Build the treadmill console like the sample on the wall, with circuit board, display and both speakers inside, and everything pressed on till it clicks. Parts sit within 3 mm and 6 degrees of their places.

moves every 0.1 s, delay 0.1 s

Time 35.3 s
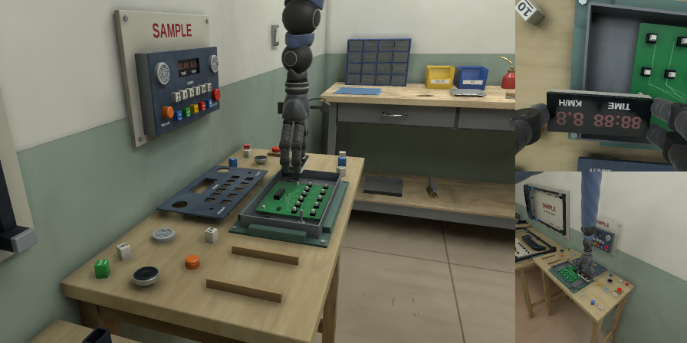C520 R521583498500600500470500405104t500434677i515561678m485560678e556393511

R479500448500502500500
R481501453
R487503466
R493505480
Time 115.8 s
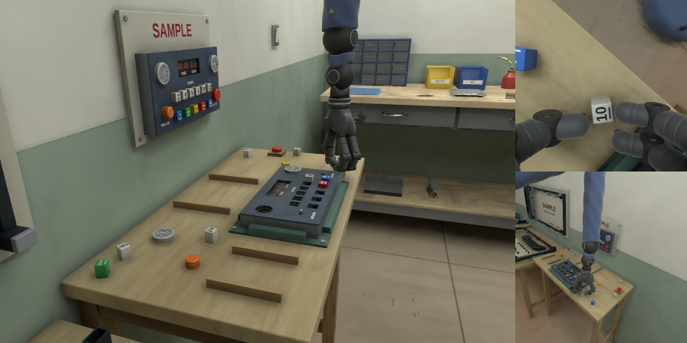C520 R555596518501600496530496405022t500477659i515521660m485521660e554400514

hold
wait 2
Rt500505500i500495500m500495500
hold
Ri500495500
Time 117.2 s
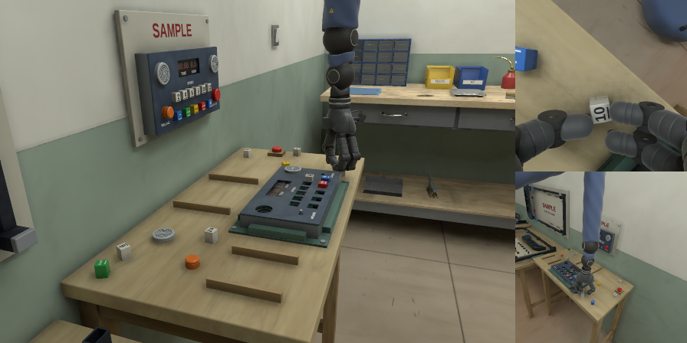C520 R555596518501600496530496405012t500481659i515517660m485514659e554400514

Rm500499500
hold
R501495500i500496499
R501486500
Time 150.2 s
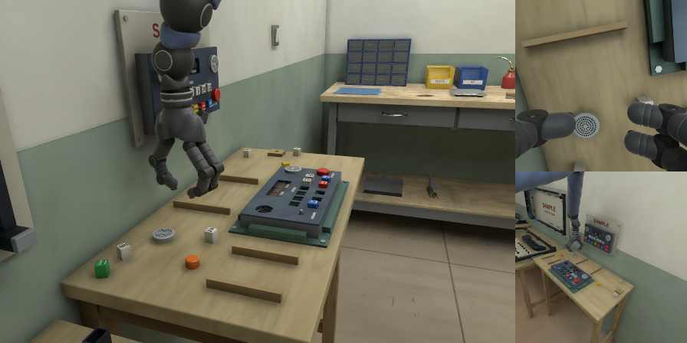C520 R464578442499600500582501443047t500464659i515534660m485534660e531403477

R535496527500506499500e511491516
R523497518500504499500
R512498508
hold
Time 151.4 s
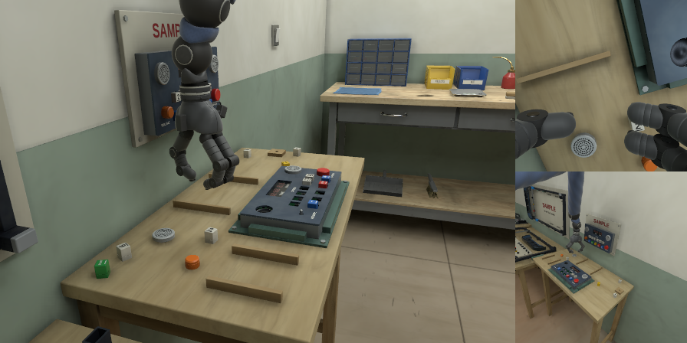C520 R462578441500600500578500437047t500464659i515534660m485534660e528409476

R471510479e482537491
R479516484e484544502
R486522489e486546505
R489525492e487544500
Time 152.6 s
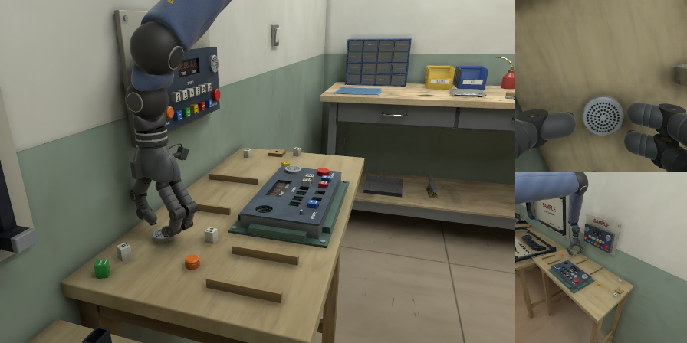C520 R447597430500600500578500437047t500464659i515534660m485534660e519435474

R501505499
R501504500
R502501500
hold
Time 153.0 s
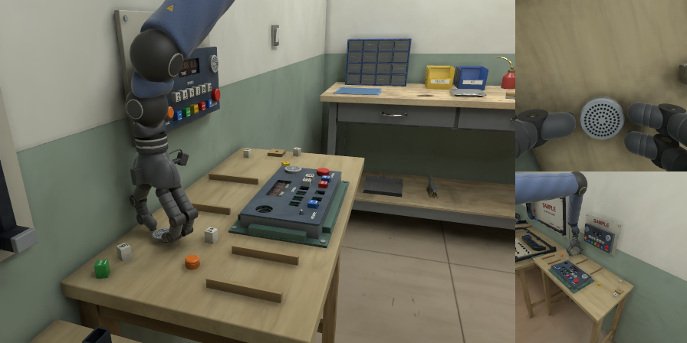C520 R447600429500600500578500437047t500464659i515534660m485534660e518436472

hold
hold
Rt500503500i500496500m500496500
Rt500504500i500495500m500495500
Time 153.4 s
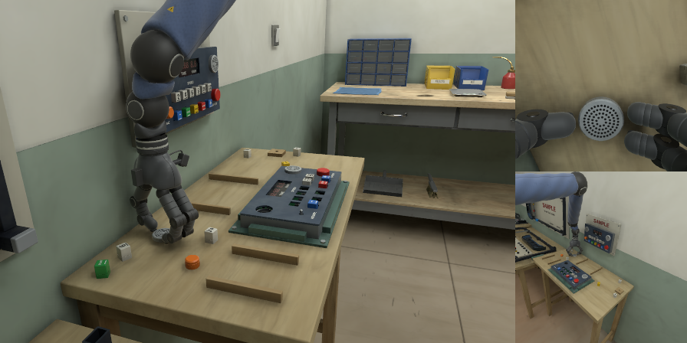C520 R447600429500600500578500437046t500465659i515533660m485533660e518436472

hold
Rt500505500i500495500m500495500
Rt500505500i500495500m500495500
Ri500495500m500495500
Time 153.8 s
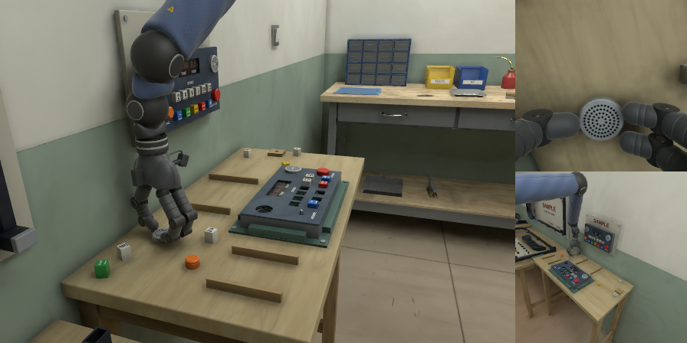C520 R447600429500600500578500437036t500470659i515528660m485528660e518436472

Rt500499500i500499500m500499500
Rt500506497i500495498m500495498
Rt500513493i500489495m500490495
Rt500518491i500485493m500486493
hold
Rt500519491i500484493m500484493
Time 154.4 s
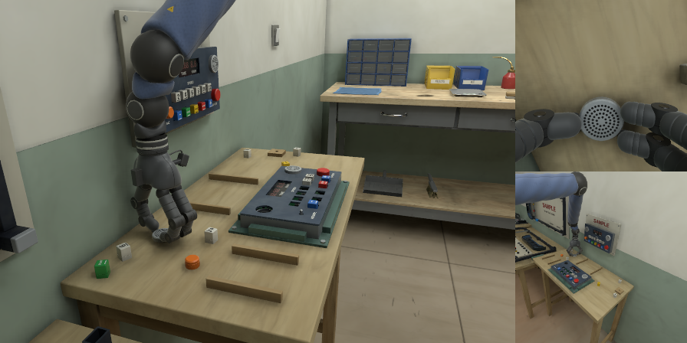C520 R447600429500600500578500437035t500470659i515527660m485527660e518436472

hold
hold
R503489501
R505479501
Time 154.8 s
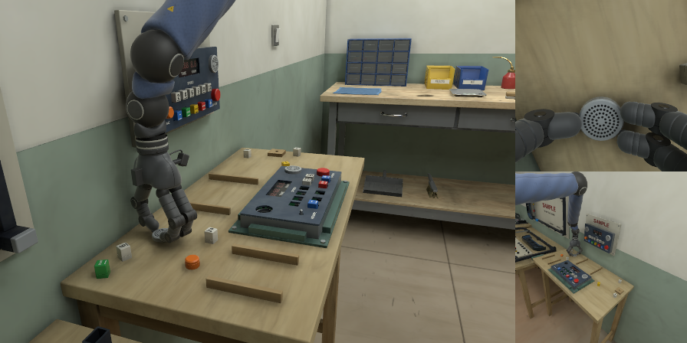C520 R448599430500600500578500437035t500470660i515527660m485527660e519435473

R512474502e505481502
R520474504e506472496
R523474505500499500500e507468493
R534480508501498500500e508463486
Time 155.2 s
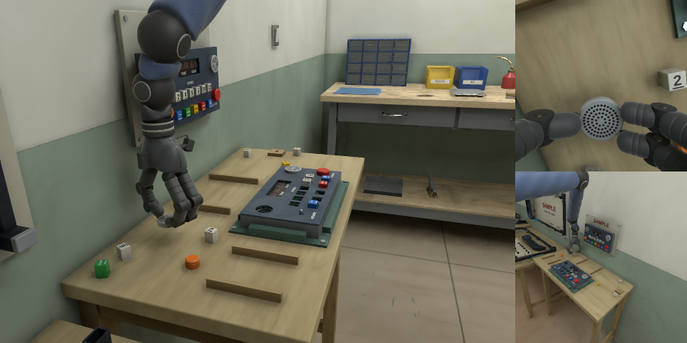C520 R453589431499600500578500437035t500470660i515527660m485526660e523422475

R550488512501497499500e510461486
R560493515500497499500e512470500
R562496516499497499500e513480512
R560499516500497499500e511486514
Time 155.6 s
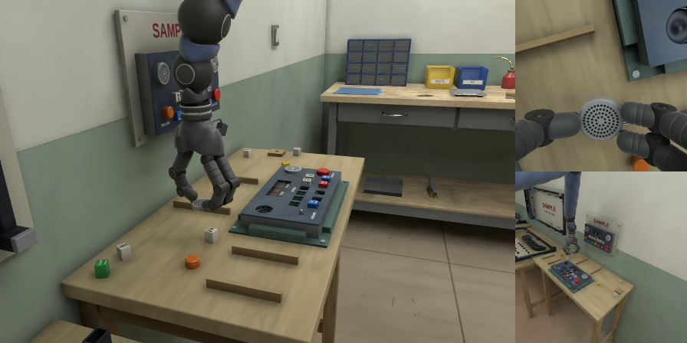C520 R475584436499600500580501440035t500470660i515527660m485526660e530405474

R557501515500497499500e509489512
R546502510t500520489e505495508
R532505507500498499500
R518505504
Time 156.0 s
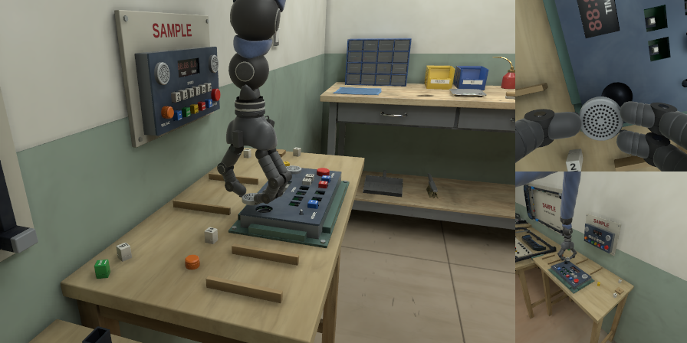C520 R495585442499600500582500443035t500470660i515527660m485526660e533400478

hold
R502499500
hold
hold
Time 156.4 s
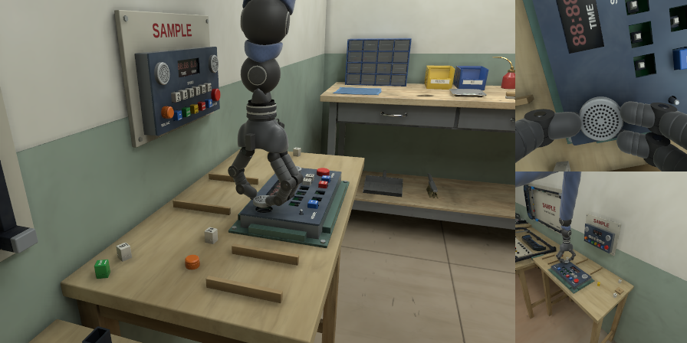C520 R500587443500600500583500444035t500470660i515527660m485526660e533401478

R502500500
R501503499
R501504499
R501504499
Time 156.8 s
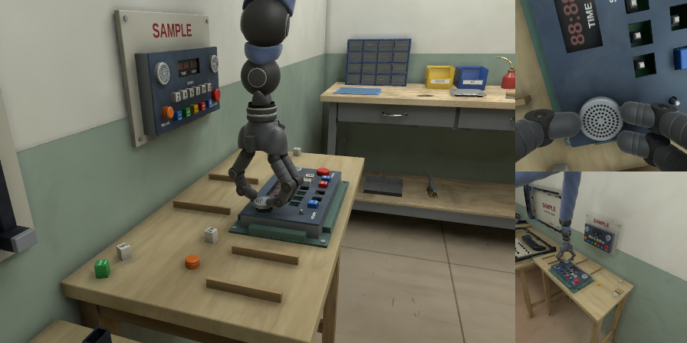C520 R500588442500600500583500444035t500470660i515527660m485526660e532402479

R501505500
R501508500
R501509500
R502512500
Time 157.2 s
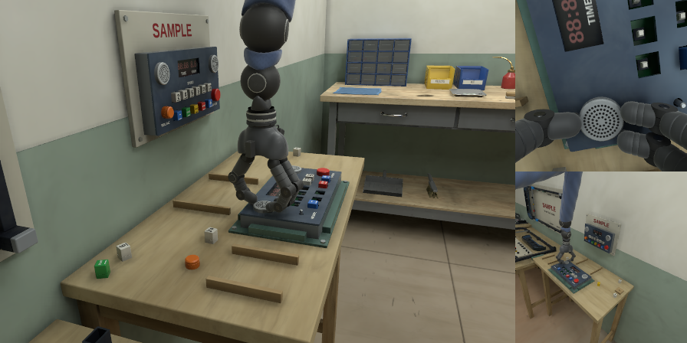C520 R500590442500600500583500444035t500470659i515527660m485527660e531405479

R501514500
hold
hold
R502510501t500518493m500485494
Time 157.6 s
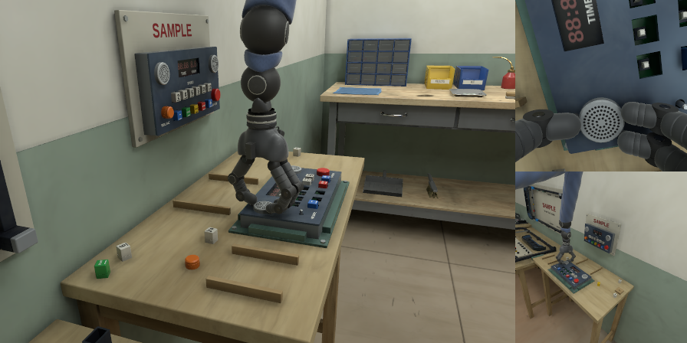C520 R500591442500600500583500444036t500470657i515528659m485527659e531406479

R502503500t500509498i500492498m500492498
R502497500t500499500i500499500m500499500e500499498
R502496500t500498500i500501500m500501500
R502495500t500496500i500503500m500503500
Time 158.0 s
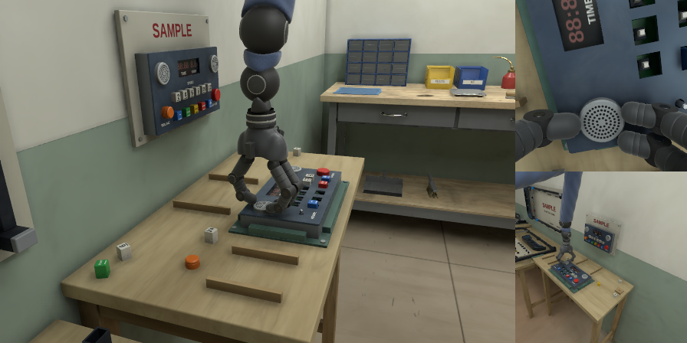C520 R500591442501600500583500444036t500469657i515528660m485527660e531405478

R502489500i500504500m500504500
R502484500m500504500
R502482500
R502484501t500500501i500501500
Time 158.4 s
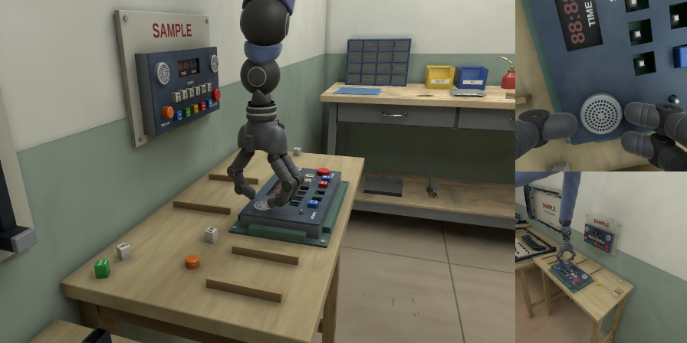C520 R500585442500600500583500444043t500466658i515532660m485531660e534400478

R501490500i500501500
Rm500501500
hold
R501499501
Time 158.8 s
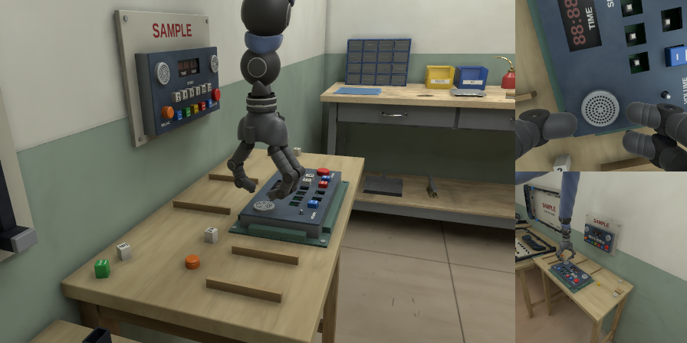C520 R500583442500600500583500444044t500466659i515532660m485532660e535398478

R501498500t500505500i500496500m500496500
R495495497500501501500t500506500i500489500m500489500
R487493494499503502500
R474494488498506502500t500504500i500495500m500495500e495509500
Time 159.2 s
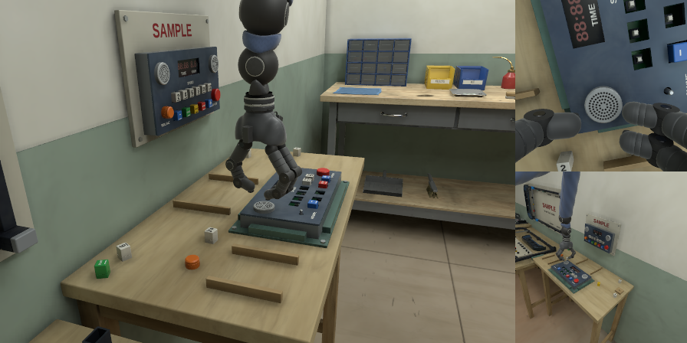C520 R496582441499600499582501442031t500471659i515524660m485525660e535398479

R463496482497509503500i500497500m500497500e491516499
R454498478497510504500t500502500
R450498476497510504500t500503500
R450498476496511504500t500499500e487528501
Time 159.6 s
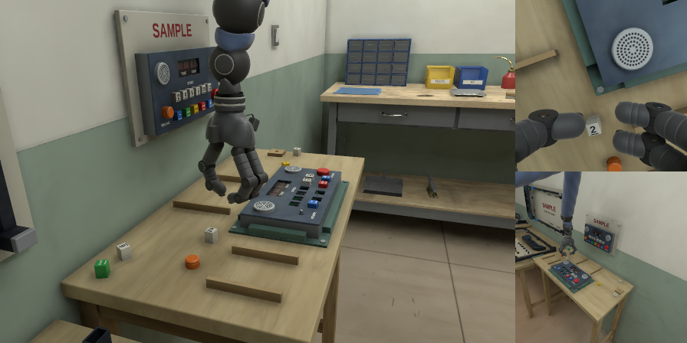C520 R476581431494600495573501431026t500474659i515522660m485522660e531405478

R450498476496511505500t500504498i500496499m500496499e487528499
R450498477496511505500t500503500i500499500m500499500e486530497
R450498477495511505500t500505498i500497499m500497499e486531495
R451499477495511504500t500501501i500502501m500502501e486532493
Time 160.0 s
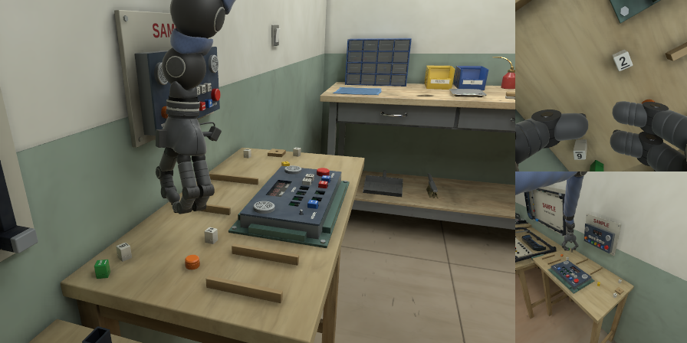C520 R453581420487599491560500420020t500477658i515520660m485520659e526416476

R454502478495510504500e486532490
R462508482496508504500m500502501e487535493
R471515487497506503500i500501500e487538493
R479518491497505503500e489535494
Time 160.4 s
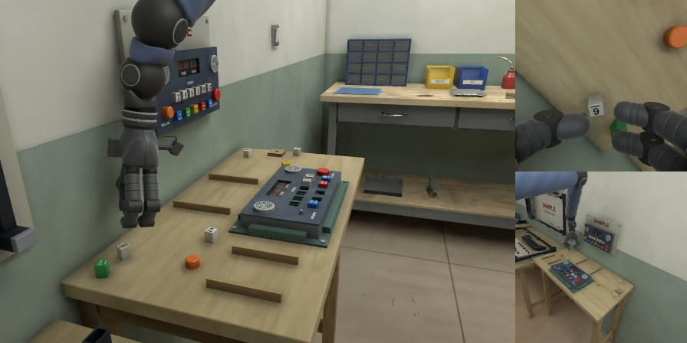C520 R435586412483598487549497413022t500478659i515521660m485521660e520429473

R488519495e491529493
R496515498499501502500e494519493
R501507499e496510493
Re497507495
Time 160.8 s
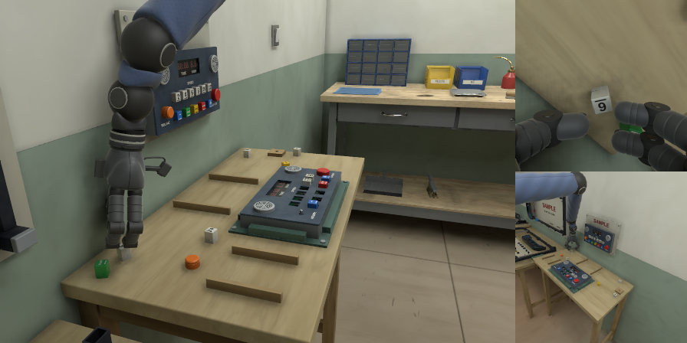C520 R431593410480597486546497411022t500477659i515521660m485521660e518435471

hold
hold
R501502502
R501506502
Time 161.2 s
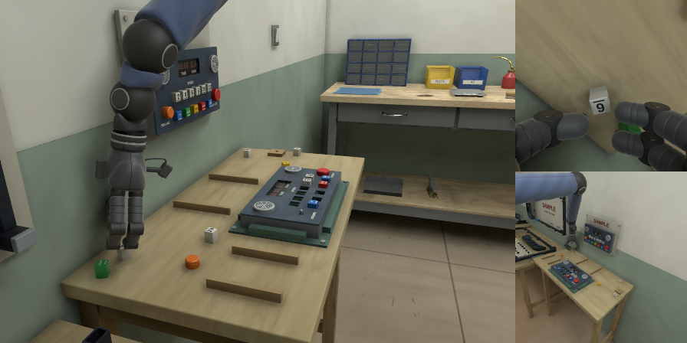C520 R431594410480597486547497412022t500477659i515521660m485521660e518436471

R502506501
R502504500
hold
hold
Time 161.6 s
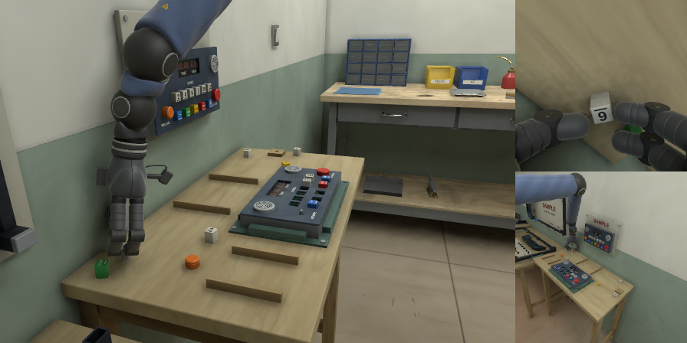C520 R431597411480597486547497412022t500477659i515521660m485521660e517438470

hold
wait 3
Rt500505500i500495500m500495500
hold
Rt500505500i500495500m500495500
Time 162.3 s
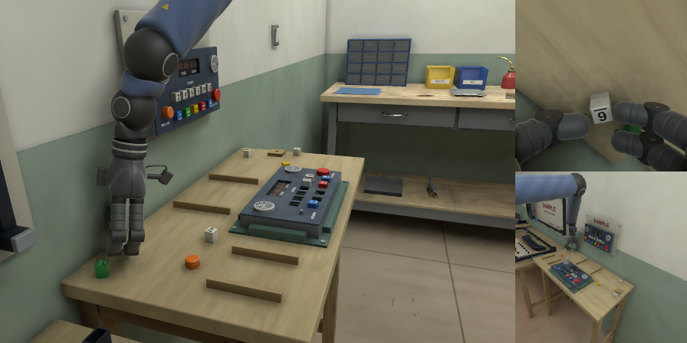C520 R431596410480597486547497412015t500481659i515518660m485518660e518437470

Rt500503500i500495500m500495500
Rt500499499i500499499m500499499
Rt500501498i500498498m500499499
Ri500498498
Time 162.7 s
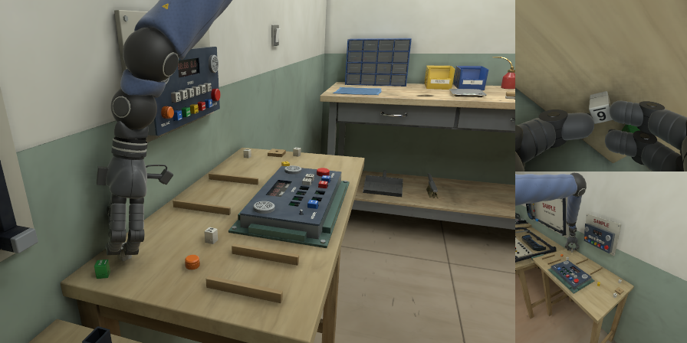C520 R431596410480597486547497412013t500481659i515517660m485515660e518438470

Rt500503498i500497499m500498499
Rt500503499
hold
hold
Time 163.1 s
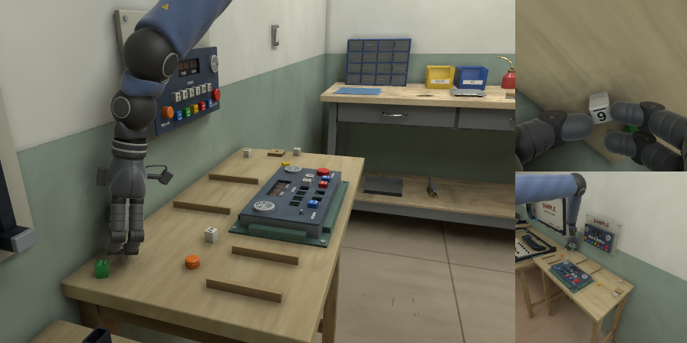C520 R431596410480597486547497412011t500482658i515517660m485514659e518437470

Ri500496498
R502496501
R502488501
R504480501500501500500
R510475505500503499500e504483501
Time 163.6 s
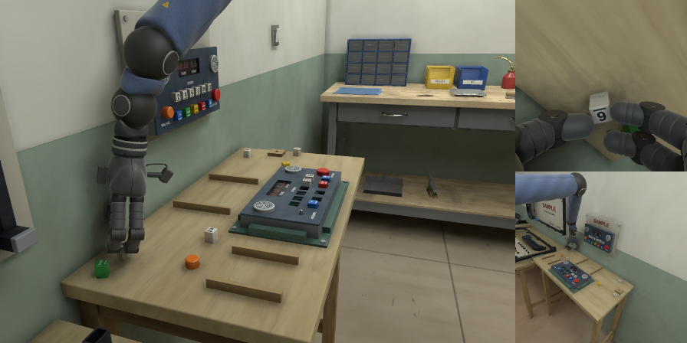C520 R431594411480597486546497412011t500482658i515517660m485513659e519435473

R516474509500505499500e505474497
R519474509500506499500e506470493
R530479516501509499500e509463491
R543486525501513498500e510459485
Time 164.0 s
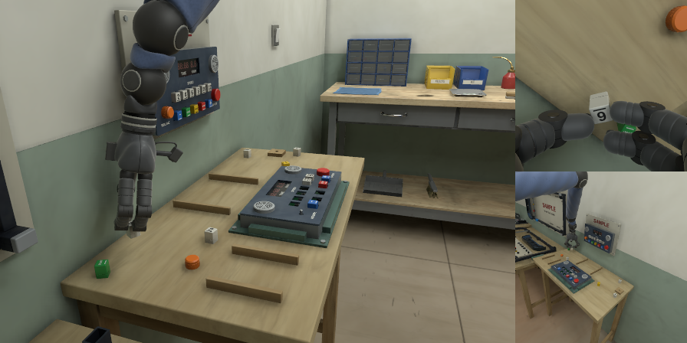C520 R438583414480597487539496408011t500482658i515517660m485513659e523419472

R551492531501517498500e512464494
R553496532501518498500e512479511
R554498532500517498500e512487520
R554499532500517498500e512489520
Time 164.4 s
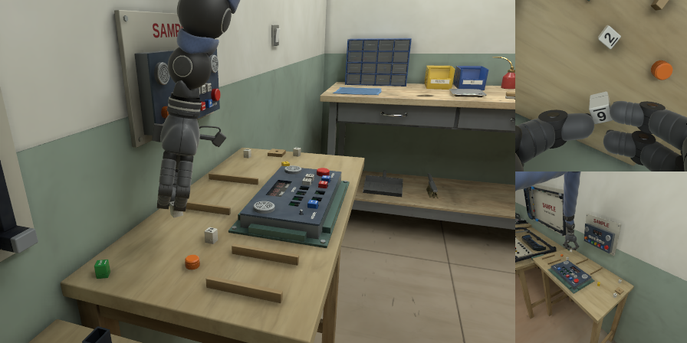C520 R460580428479597493514496401011t500482658i515517660m485513659e530404476

R553499531501518498500e511490517
R553499530501518499500e511490514
R553499530501517499500e511490512
R553499531501517499500e510491511
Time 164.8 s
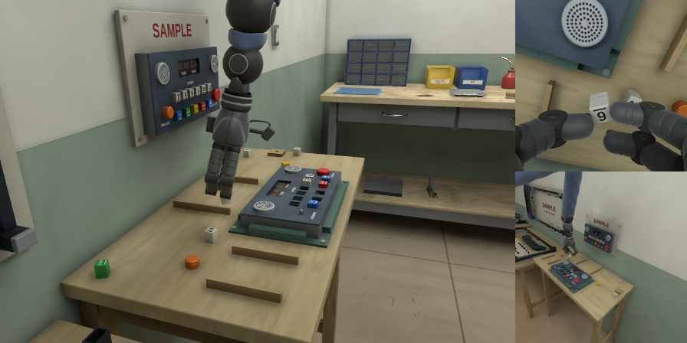C520 R483580442478598499487496401011t500482658i515517660m485513659e537397482

R552499531501517500500e509491510
R553498531500518500500e509491509
R551499530500517500500e507494508
R548501528501516500500e504498506
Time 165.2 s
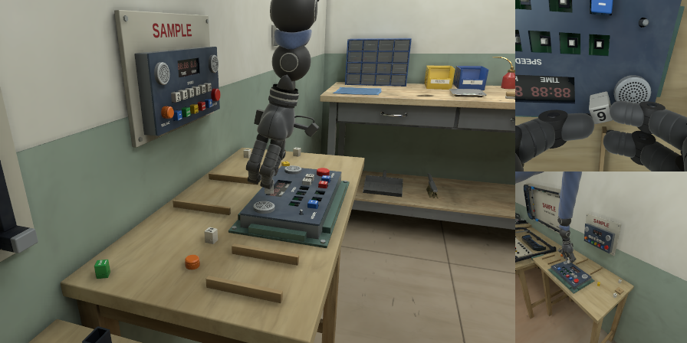C520 R506580456478597504460495408011t500482658i515517660m485513659e542392486

R537504522501512500500e501503506
R525506515500508500500e498507505
R514504508500504500500e497507503
hold
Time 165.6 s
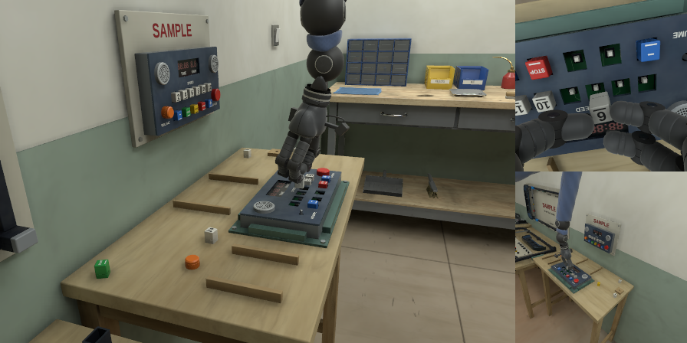C520 R520583465478597508446495416011t500482658i515517660m485513659e542392488

R502499500501500499500
hold
hold
R500501499501504502500
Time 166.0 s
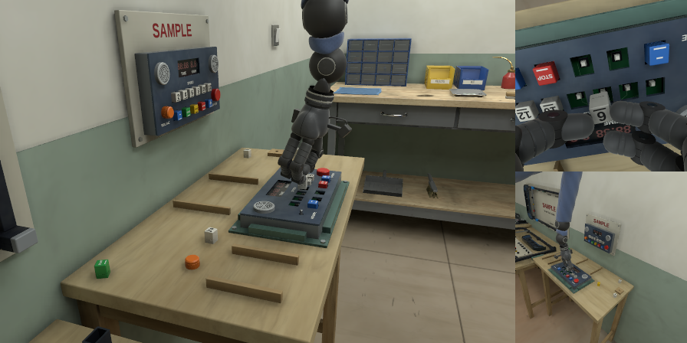C520 R521583465479597509446496416011t500482658i515517660m485513659e542392488

R499504498502507503500
R500504499501505502500
R501502500
R502501501
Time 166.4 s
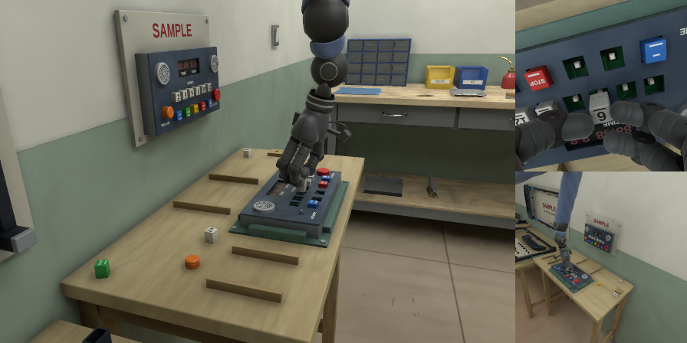C520 R520585465477597512440495420011t500482658i515517660m485513659e540396488

R502502500
R501504500
R501505500
R501506500
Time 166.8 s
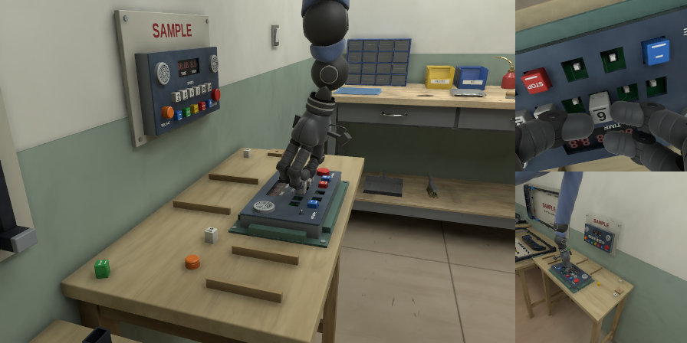C520 R520587465477597512440495420011t500482658i515517660m485513659e539398488

R501505500
R501502500
hold
hold
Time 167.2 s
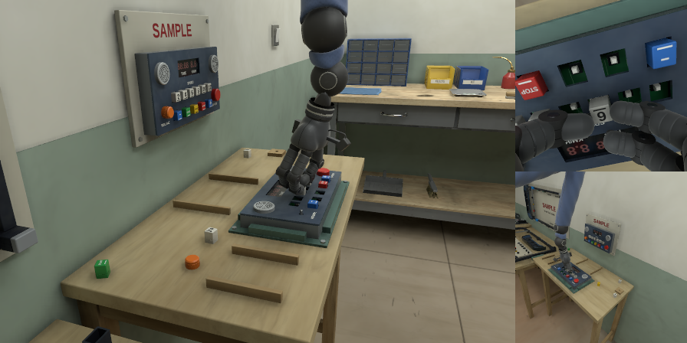C520 R520589465477597512440495420011t500482658i515517660m485513659e538400489

R502499500t500502499
Rt500501500i500499500
R501495501t500499500i500501500m500501500
R501491500499500500500t500498500i500502500m500503500
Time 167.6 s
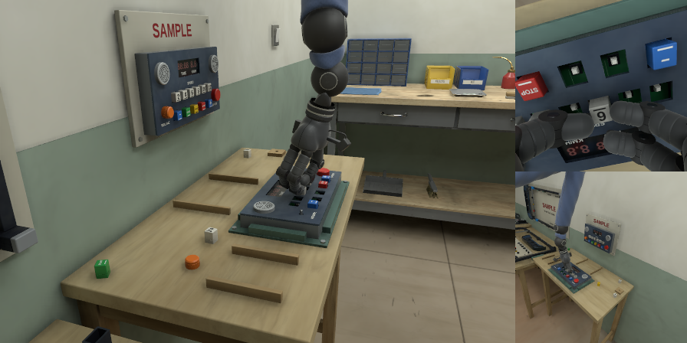C520 R520589465477597512440495420011t500482659i515517660m485513659e538400489

R500492494493500497500t500496500i500504500m500504500
R497495490486499494500t500496500i500504500m500506500
R495496488482498492500m500505501
R496497489482498493500m500504501
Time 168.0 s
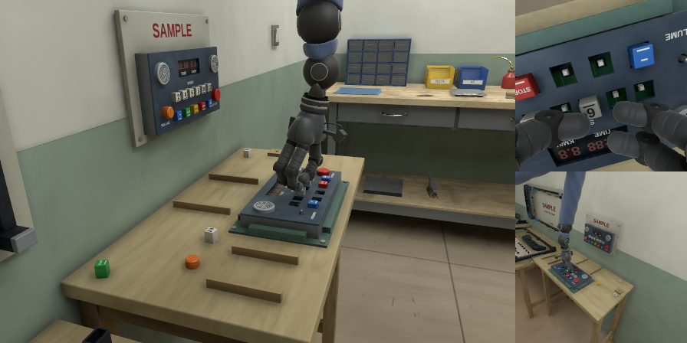C520 R519586461485599495441486421020t500477659i515521660m485519659e543396494

R498502493489499496500
R500508498
R502510499
R501509500
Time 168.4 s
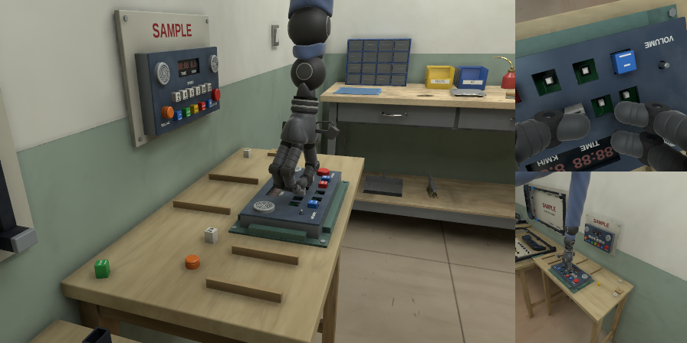C520 R518589459488598485441481422020t500479656i515522660m485521660e544398498

R501509500
Rt500497505
Rt500496506
Rt500494507
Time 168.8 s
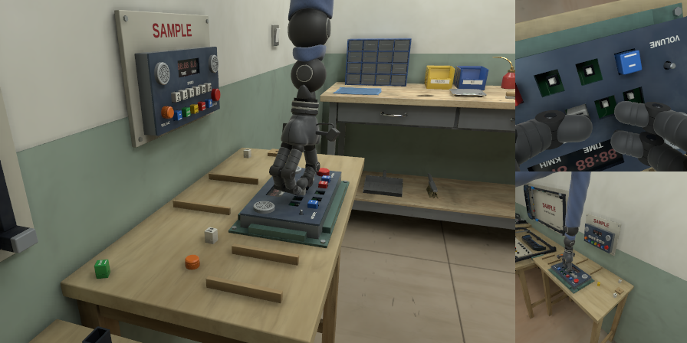C520 R519589460489598486441482422018t500481655i515522660m485521660e543399498

R500505498
R500497498t500493508e500500500
R499488501t500492508e504491497
R496480517499500500500
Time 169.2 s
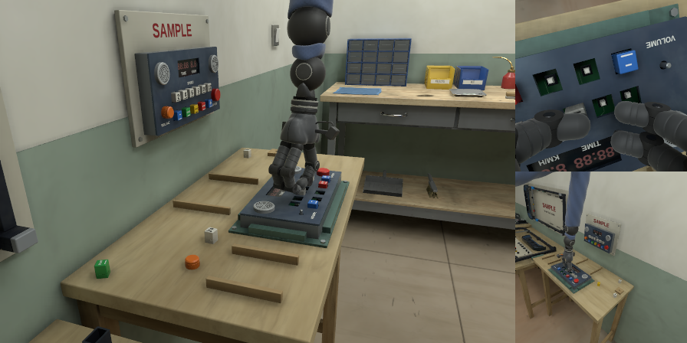C520 R518587459489598486441482422024t500475661i515522660m485521660e544396496

R492476534500499500500t500498501
R488482548501499500500t500503497
R485492555501499499500t500504496
R483498557502499499500e499504503
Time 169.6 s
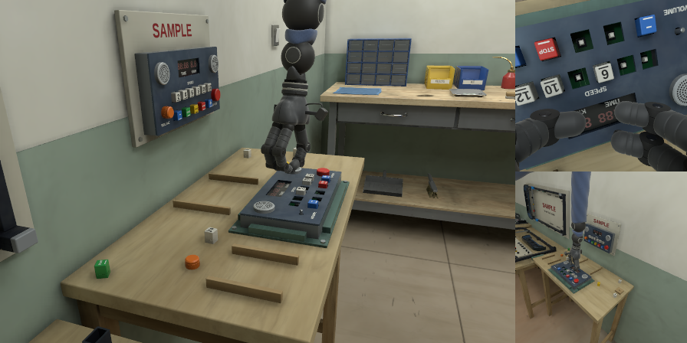C520 R513580476490599487441483421025t500474661i515522660m485521660e549389496

R483500557502500499500e496507503
R484500557502500499500
R485499557502499499500
R485498557503499499500
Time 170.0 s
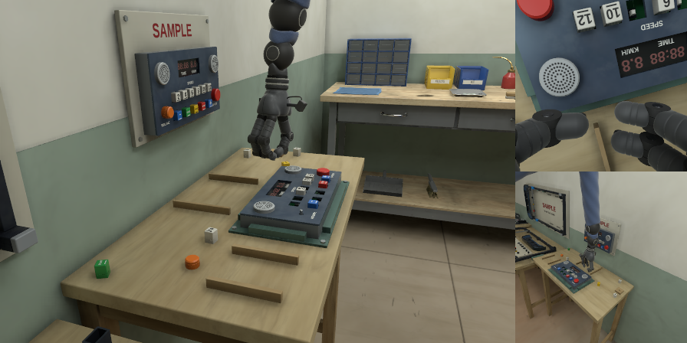C520 R505581504493599489442487420022t500477659i515522660m485521660e549391499

R485498558503500499500
R484499558502500499500e492520507
R484500557502499499500
R484500557503499499500
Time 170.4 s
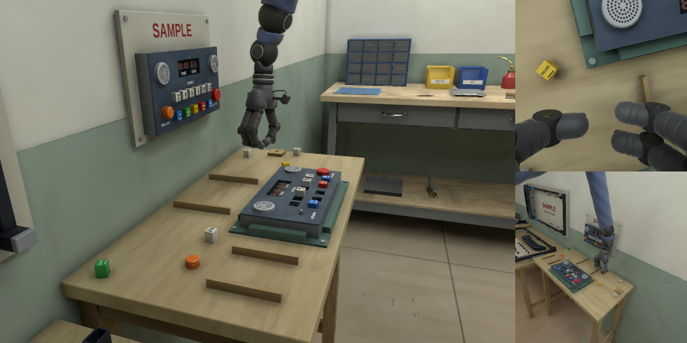C520 R497580531495600492443491419022t500477659i515522660m485521660e547397502

R485500557503499499500
R485500557
R485503556503500500500
R486513550503500499500
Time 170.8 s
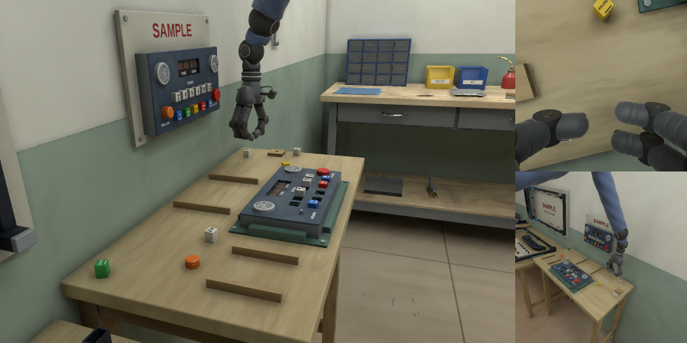C520 R490581556497600495443494418022t500477659i515522660m485521660e545407508

R489523539
R494525523
R499520509502500501500
R501510501
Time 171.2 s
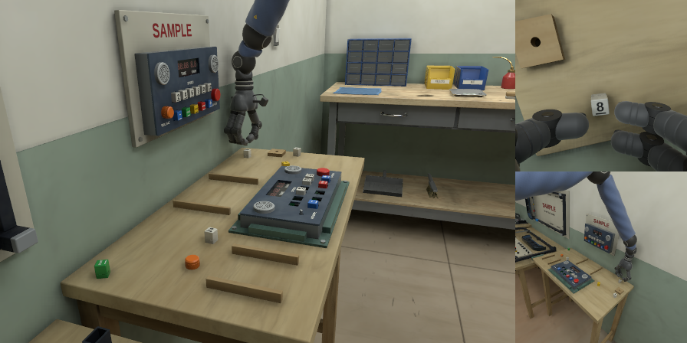C520 R487591568498600496444496418022t500477659i515522660m485521660e542420512

hold
hold
R501500499
hold
